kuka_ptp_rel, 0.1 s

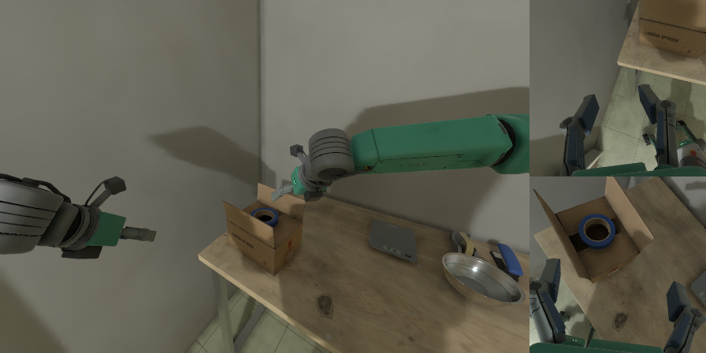R joints 115 34 74 112 67 70 80, 582 -145 1217, 66 5 -75, 8 -100 0, 116. L joints 154 36 25 136 -122 -34 -84, 488 247 1191, 66 -14 -73, -20 -98 0, 52. Torso joints 445. Base. Head -6 24. Camera 136 -8 1483, 91 -9 -41, -10 -100 0

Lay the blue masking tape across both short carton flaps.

END
